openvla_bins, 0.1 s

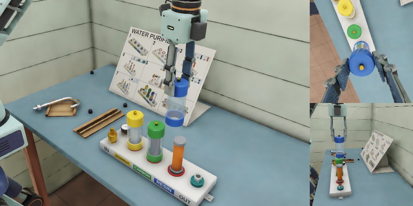R 59 -50 688, -5 85 53, 68 -36 63, 51. Base. Camera 1471, 4 -85 -52

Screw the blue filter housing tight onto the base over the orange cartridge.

131 137 128 128 128 128 75 128 128 128
